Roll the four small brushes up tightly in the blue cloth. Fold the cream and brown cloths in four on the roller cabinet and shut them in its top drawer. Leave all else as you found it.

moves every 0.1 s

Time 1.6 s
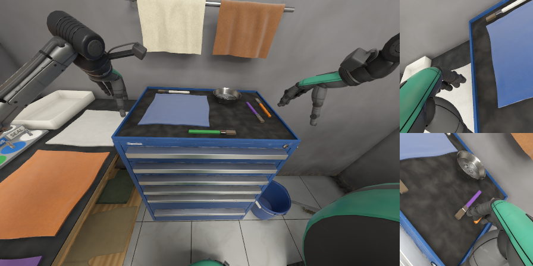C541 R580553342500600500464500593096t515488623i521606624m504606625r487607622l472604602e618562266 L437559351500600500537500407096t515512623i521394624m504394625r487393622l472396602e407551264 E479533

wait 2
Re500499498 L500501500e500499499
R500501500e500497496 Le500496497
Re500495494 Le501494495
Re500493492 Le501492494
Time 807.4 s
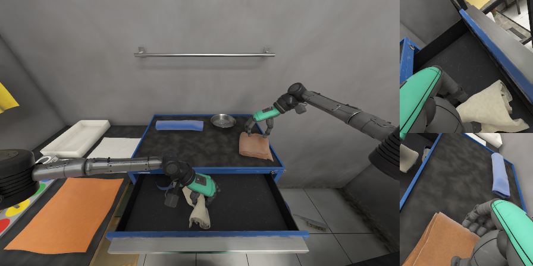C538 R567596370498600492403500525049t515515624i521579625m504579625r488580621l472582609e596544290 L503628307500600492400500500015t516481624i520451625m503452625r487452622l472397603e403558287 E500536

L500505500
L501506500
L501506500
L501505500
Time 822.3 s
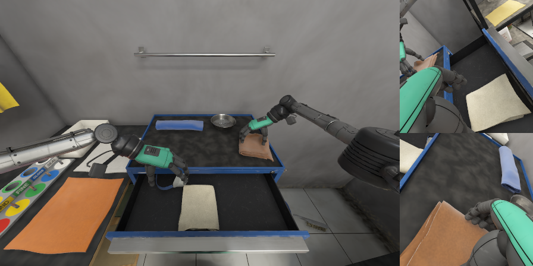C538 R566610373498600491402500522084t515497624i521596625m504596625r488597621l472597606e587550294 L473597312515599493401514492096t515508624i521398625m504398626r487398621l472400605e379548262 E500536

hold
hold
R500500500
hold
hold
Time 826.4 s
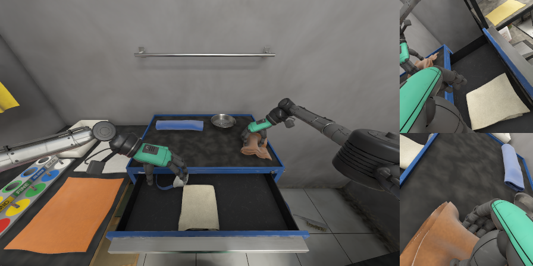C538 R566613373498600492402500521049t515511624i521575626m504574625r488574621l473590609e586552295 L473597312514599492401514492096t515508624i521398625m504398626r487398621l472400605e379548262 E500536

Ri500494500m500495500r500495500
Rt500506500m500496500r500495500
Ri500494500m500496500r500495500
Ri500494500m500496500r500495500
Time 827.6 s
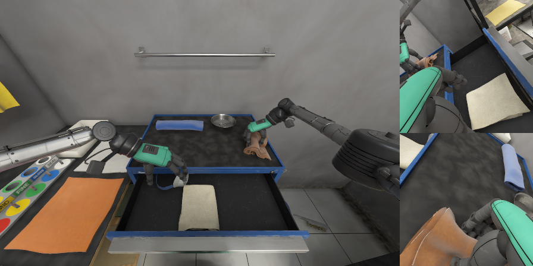C538 R566613374498600492402500521030t515514625i521558626m504559626r488559622l472590609e586552295 L473597312514599492401514492096t515508624i521398625m504398626r487398621l472400605e379548262 E500536

Ri500492499m500494500r500493499
Ri500491498m500494499r500493499
Ri500491498m500494500r500494499
Ri500496499m500494500r500494499
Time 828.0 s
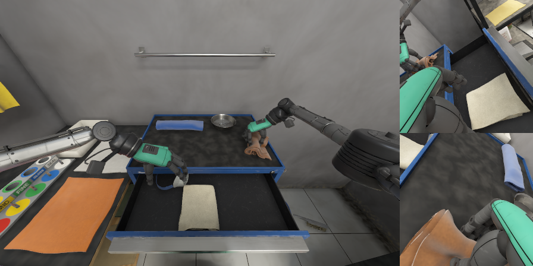C538 R566613374498600492402500521026t515512625i522553626m504554626r487552622l472590609e586552295 L473597312514599492401514492096t515508624i521398625m504398626r487398621l472400605e379548262 E500536

R502504499m500494500r500495500
Rt500507500i499496499m500498499
Rt500517498i499492497m500497498
Rt501528495i498486494m500494496
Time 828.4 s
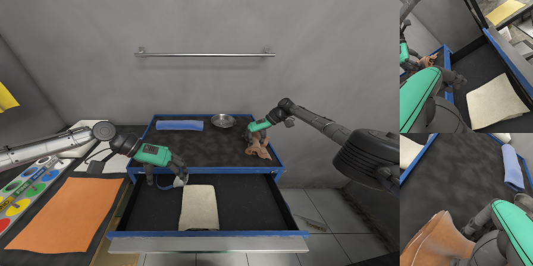C538 R566613373499600492402500521024t515512625i521550626m504551626r487549623l472590609e586552295 L473597312514599492401514492096t515508624i521398625m504398626r487398621l472400605e379548262 E500536

Rt502534493i498483493m501492496l500499500
Rt502532493m501492496
Rm501492496
Rt503530492i499485493m500491496l500498500
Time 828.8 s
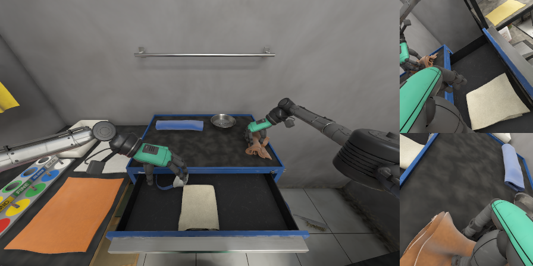C538 R566613373499600492402500521017t515517625i520548625m504550625r487549623l472589609e586552295 L473597312514599492401514492096t515508624i521398625m504398626r487398621l472400605e379548262 E500536

Rt503531492
hold
Rm501491496l500498500
R501503500t502531492m502490496
Rt502532492
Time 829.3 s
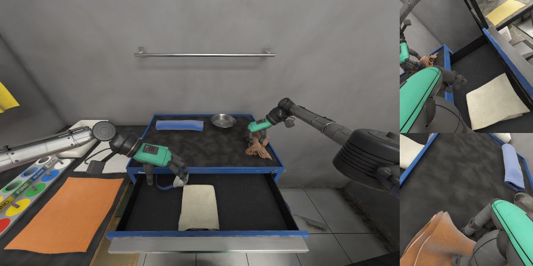C538 R566613373499600492402501521016t515517624i522549625m504549626r487549623l472585609e586552295 L473597312514599492401514492096t515508624i521398625m504398626r487398621l472400605e379548262 E500536

R501504499l500498500
hold
hold
R500504499l500499500
Rl500499500
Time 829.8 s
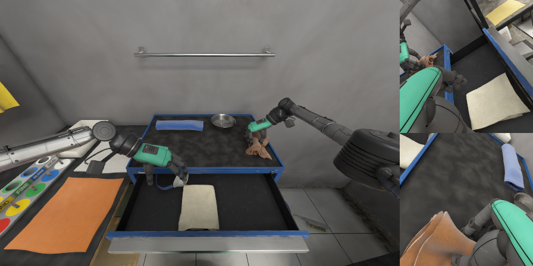C538 R566613374499600492402501521016t516518625i522549625m506548626r487549623l472583609e586552295 L473597312514599492401514492096t515508624i521398625m504398626r487398621l472400605e379548262 E500536

hold
Rl500499500
Rl500499500
hold
Rl500499500
Rl501499500
Rl501498500
hold
Rl500499500
Rl500499500
hold
Rl500499500
Rl500499500
hold
Rl500499500
Rl500499500
hold
Rl500499500
Rl500499500
hold
Rl500499500
Rl500499500
R500500500500500500500
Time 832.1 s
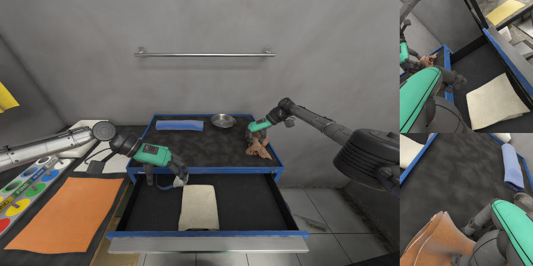C538 R566613374499600492402501521016t516518625i522549625m506548626r487549623l472576609e586552295 L473597312514599492401514492096t515508624i521398625m504398626r487398621l472400605e379548262 E500536

R500499499t502533491l500499500
R500499498l500499500
R501497498499500501500
R500495499l500499500
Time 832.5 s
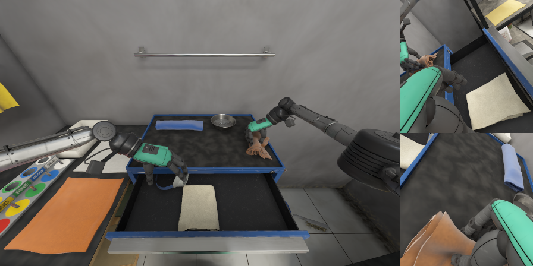C538 R566612373499600492402501521016t516518625i522549625m506549626r487549623l472575609e587551294 L473597312514599492401514492096t515508624i521398625m504398626r487398621l472400605e379548262 E500536

R499494499l500499500
R499493499
R500493499l500499500
R500492499l500499500
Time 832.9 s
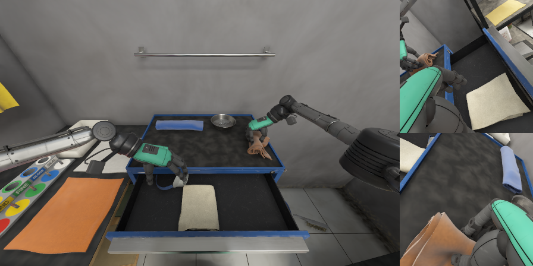C538 R566610373499600491402500521016t516518625i522549625m507549626r487549623l472574609e588550294 L473597312514599492401514492096t515508624i521398625m504398626r487398621l472400605e379548262 E500536

R500492498l500498500
R500491498
R499490497500499500500t502533491
R498489497l500498500
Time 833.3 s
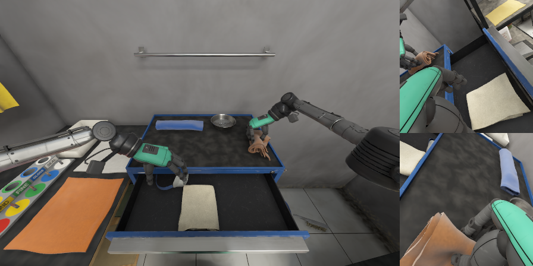C538 R565606372499600491402500520016t516518625i522549625m507549626r487549623l472573609e591549293 L473597312514599492401514492096t515508624i521398625m504398626r487398621l472400605e379548262 E500536

R498489496
R499490496500499500500
R499490496l500498500
R499489496499499500500
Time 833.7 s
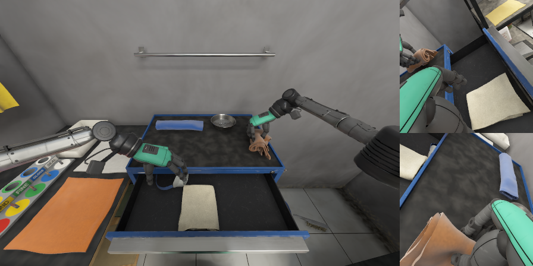C538 R565602370499600492402500519016t516518625i522549625m507549626r487549623l472571609e593548291 L473597312514599492401514492096t515508624i521398625m504398626r487398621l472400605e379548262 E500536

R499489496499499500500
R498491497l501498500
R499496499500499500500
hold
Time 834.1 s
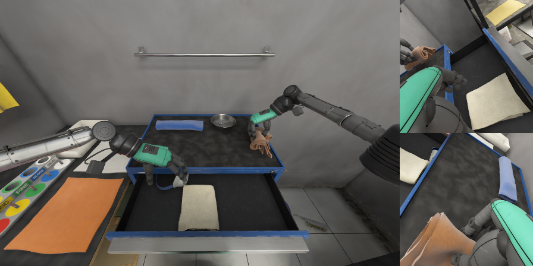C538 R564599369499600491402501518016t516518625i522549625m507549626r487549623l473568609e594546291 L473597312514599492401514492096t515508624i521398625m504398626r487398621l472400605e379548262 E500536

Rl500499500
hold
Rl500499500
Rl500499500
hold
R500499498l500498500
R498498490500499500500
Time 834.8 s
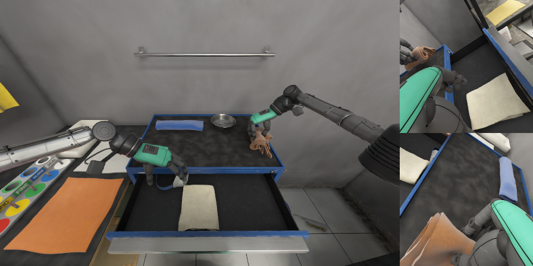C538 R564599369499600491402501518016t516518625i522549625m507549626r487549623l472567609e594546291 L473597312514599492401514492096t515508624i521398625m504398626r487398621l472400605e379548262 E500536

R497498482
R496497476501498501500l501498500e526496481
R495497474501497501500e524496481
R495497474
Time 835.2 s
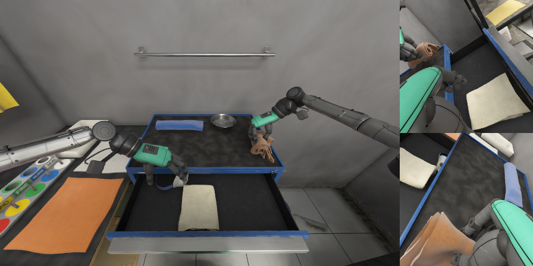C538 R563598361499600492401500515016t517519625i522549625m507549627r487548623l472565609e603545284 L473597312514599492401514492096t515508624i521398625m504398626r487398621l472400605e379548262 E500536

R494498475500498500500l500498500
R494498474499498501500
R493499473499497501500
R493500471l501498500
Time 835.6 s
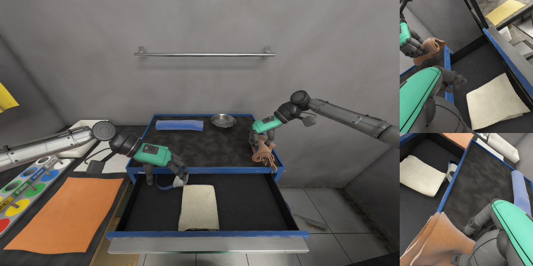C538 R560597351499600492401500512015t517519625i522550625m507549627r487548623l472564609e611546277 L473597312514599492401514492096t515508624i521398625m504398626r487398621l472400605e379548262 E500536

R492501470500498500500
R492501470500498500500l501498499
R492500471499497500500
R492500471
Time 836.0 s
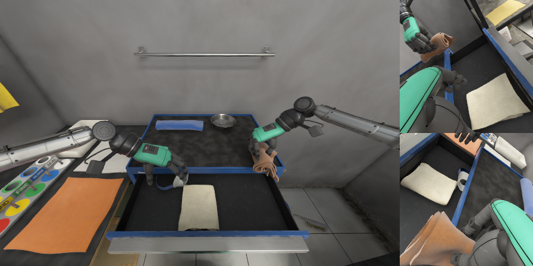C538 R557598339500600492400500509015t517519625i522550625m507549627r487548623l472562609e616546269 L473597312514599492401514492096t515508624i521398625m504398626r487398621l472400605e379548262 E500536

R492501471499498501500
R492501471500498501500e510495483
R492501471500497500500
R493502472
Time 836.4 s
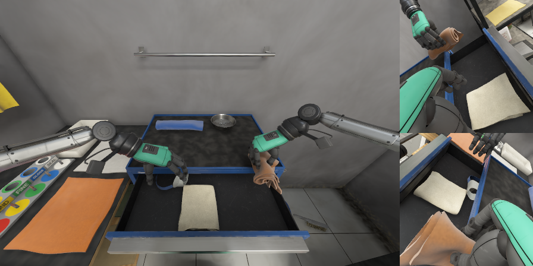C538 R554598327500600492400500506015t518519625i522550625m507549627r487548623l472561609e620544262 L473597312514599492401514492096t515508624i521398625m504398626r487398621l472400605e379548262 E500536

R493504474499498500500
R494506478500498501500
R495509480500498501500
R495511481499498500500
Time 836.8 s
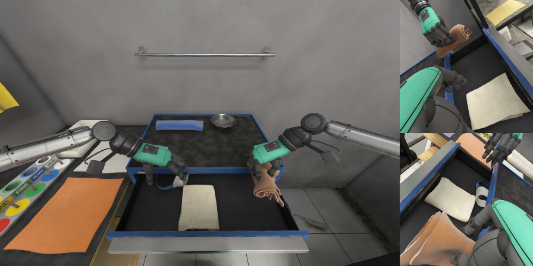C538 R551601318500600492400500503015t518519625i522550626m507549627r487548623l472561609e623544257 L473597312514599492401514492096t515508624i521398625m504398626r487398621l472400605e379548262 E500536

R495511482499498500500
R496512485
R497513488500499500500
R498514492500499500500
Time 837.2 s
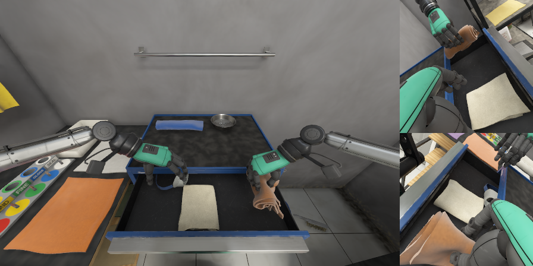C538 R550606312500600491400500502015t518519625i522550626m507549627r487548623l472561609e624545254 L473597312514599492401514492096t515508624i521398625m504398626r487398621l472400605e379548262 E500536

R499515495
R499516498
R499516499
R499516499
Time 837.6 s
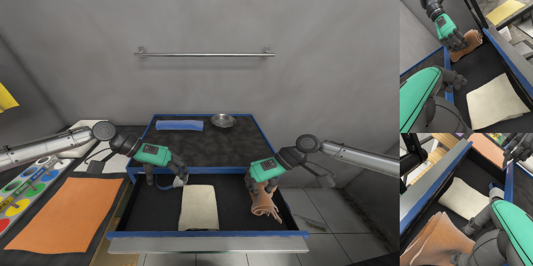C538 R549612310500600491400500501015t518519625i522550626m507549626r487548623l472561609e623547254 L473597312514599492401514492096t515508624i521398625m504398626r487398621l472400605e379548262 E500536

R500516499
R500517499
R500516499
R499516499
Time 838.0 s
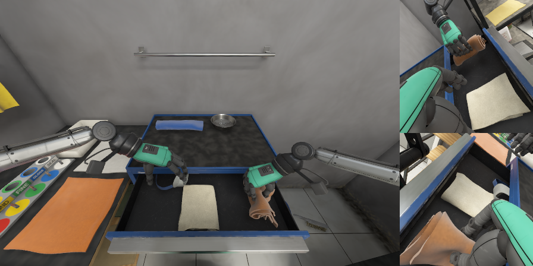C538 R549619310500600491400500501015t518519625i522550626m507549626r487548623l472561609e623548255 L473597312514599492401514492096t515508624i521398625m504398626r487398621l472400605e379548262 E500536

R499516499
R499516500
R500515499
R500510500
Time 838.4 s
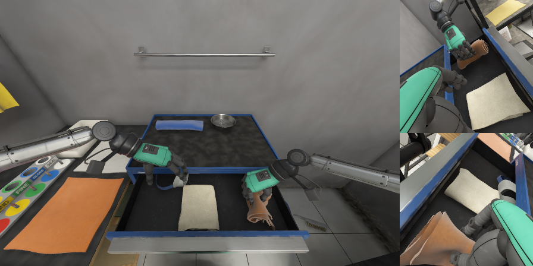C538 R549626310500600491400500501015t518519625i522550626m507549626r487548623l472561609e622551256 L473597312514599492401514492096t515508624i521398625m504398626r487398621l472400605e379548262 E500536

hold
R500500500
hold
hold
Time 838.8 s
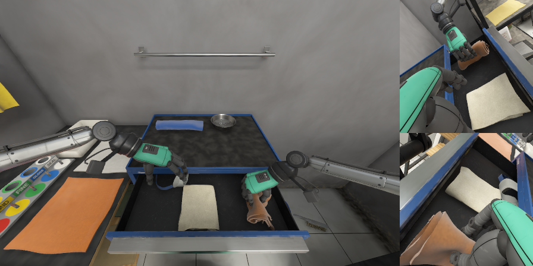C538 R549627310500600491400500501015t518519625i522550626m507549626r487548623l472561609e622551256 L473597312514599492401514492096t515508624i521398625m504398626r487398621l472400605e379548262 E500536

hold
hold
hold
R500501500
R500503500e499498503
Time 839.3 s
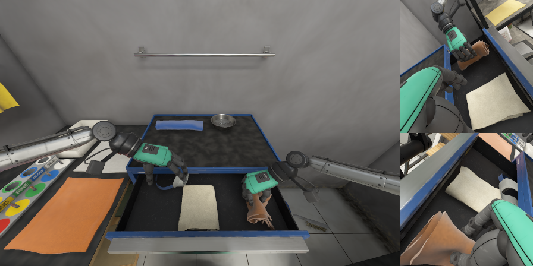C538 R549627310500600491400500501015t518519625i522550626m507549626r487548623l472561609e622551256 L473597312514599492401514492096t515508624i521398625m504398626r487398621l472400605e379548262 E500536

R500505500
R499505501
R499506501
R499506501
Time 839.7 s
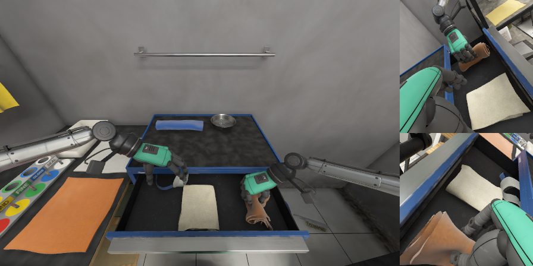C538 R548630310500600491400500501015t518519625i522550626m507549626r487548623l472561609e621551258 L473597312514599492401514492096t515508624i521398625m504398626r487398621l472400605e379548262 E500536

R500506501
R500505501500499500500
R499505501
R499505501
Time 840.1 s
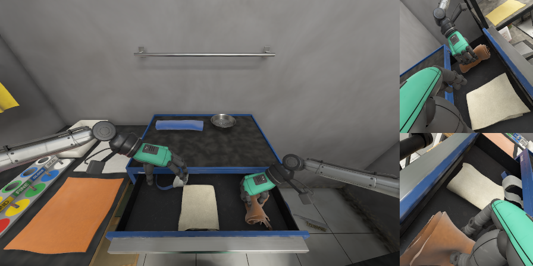C538 R548632311500600491400500500015t518519625i522550626m507549626r487548623l472561609e621552259 L473597312514599492401514492096t515508624i521398625m504398626r487398621l472400605e379548262 E500536

R498505501
R497505501
R496504501
R496504501
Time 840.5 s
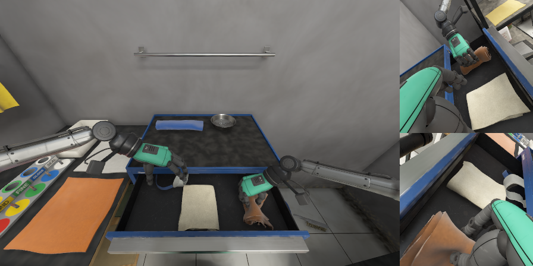C538 R547634311500600491400500500015t518519625i522550626m507549626r487548623l472561609e620553260 L473597312514599492401514492096t515508624i521398625m504398626r487398621l472400605e379548262 E500536

R495503501
R495503501
R495503502
R495503502
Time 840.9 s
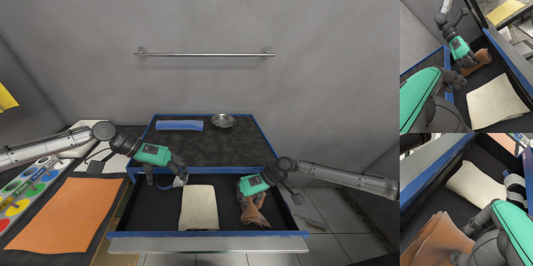C538 R545636312500600491400500500015t518519625i522550626m507549627r487548623l472561609e619554261 L473597312514599492401514492096t515508624i521398625m504398626r487398621l472400605e379548262 E500536

R495503501
R495502501
R495502501
R494502501
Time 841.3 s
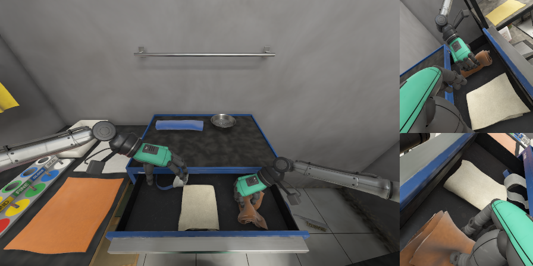C538 R543637312500600491400500500015t518519625i522550626m507549627r487548623l472561609e618555263 L473597312514599492401514492096t515508624i521398625m504398626r487398621l472400605e379548262 E500536

R494502501
R494501501
R495501501
R495502501
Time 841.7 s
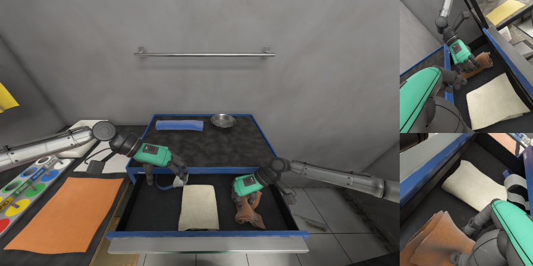C538 R541637313500600491400500500015t518519625i522550626m507549627r487548623l472561609e617556264 L473597312514599492401514492096t515508624i521398625m504398626r487398621l472400605e379548262 E500536

R494502501
R494501501
R494501500
R496501500
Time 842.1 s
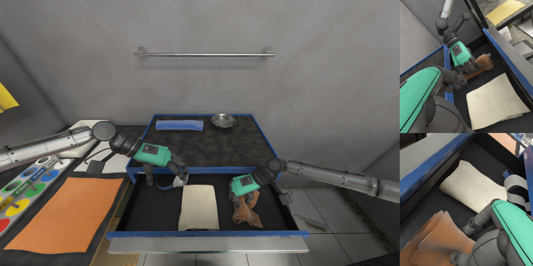C538 R538638313500600491400500500015t518519625i522550626m507549627r487548622l472561609e616557266 L473597312514599492401514492096t515508624i521398625m504398626r487398621l472400605e379548262 E500536

hold
hold
R500500500
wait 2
R500501500
hold
R500501500
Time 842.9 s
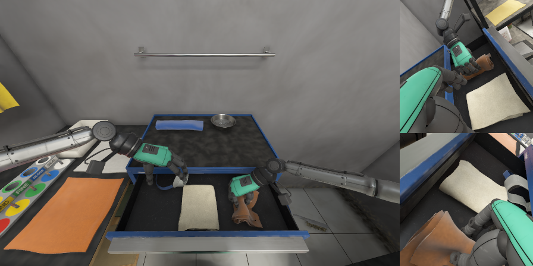C538 R538638313500600491400500500015t518519625i522550626m507549626r487548622l472561609e615557266 L473597312514599492401514492096t515508624i521398625m504398626r487398621l472400605e379548262 E500536

R499501500
hold
R500501500
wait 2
Rt499528493i498489495m498494496r500503500l500503501
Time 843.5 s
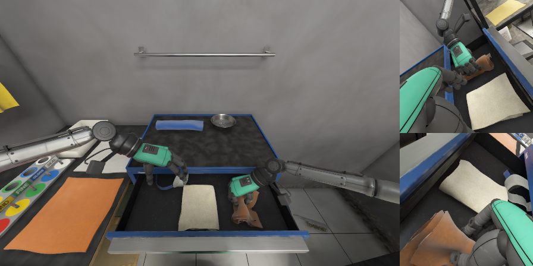C538 R538639313500600491400500500015t518519625i522550626m506549626r487548622l472561609e615558266 L473597312514599492401514492096t515508624i521398625m504398626r487398621l472400605e379548262 E500536

R501501499t497508499i500512502m498514501r498516503l499516502
Rt497485501i501534503m498535502r498542502l498528500
R501501500t497477499i500542499m499544499r498544499l499528498
R501500500t497474498i498537496m500537496r502535495l500520496
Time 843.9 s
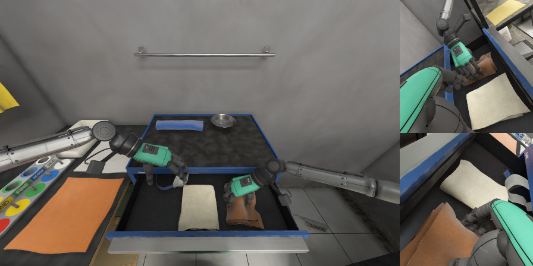C538 R539639313500600491400500500067t516504625i522587628m504587628r485590624l470591609e615558266 L473597312514599492401514492096t515508624i521398625m504398626r487398621l472400605e379548262 E500536

R502500500t498480496i497526493m500524494r503514496l502510497
R502500500t498487497i499508498m500515495r502505499l502505498
Ri500499501m500502500r501500500
R501501500i501495502m500495502
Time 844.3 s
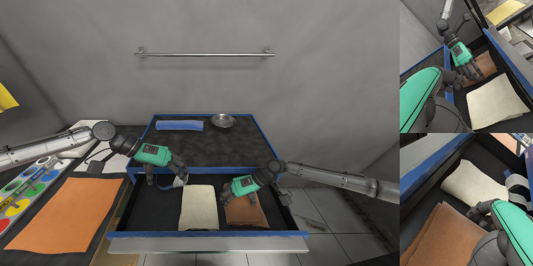C538 R539639313500600491400500500096t514489622i521600625m504603623r488598622l472598606e616557266 L473597312514599492401514492096t515508624i521398625m504398626r487398621l472400605e379548262 E500536

R502501500t500500501
R502502500t501502501
R502502500t501504501i500499500
R501503500t501505501i500499500m500499500r500498500l500499500
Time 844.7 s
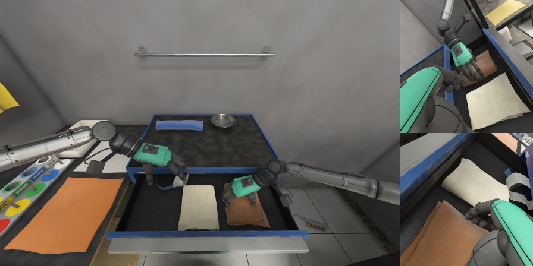C538 R540640313500600491400500500092t514490623i521597625m504598625r488598621l472598606e616558266 L473597312514599492401514492096t515508624i521398625m504398626r487398621l472400605e379548262 E500536

R501502500t501510503i500496501m500497501r500494500l500495502
R501502500t501510503i500496501r500493500
R501501499500500501500t501508501i500497500
R501501499t500507501i500498500m500499500
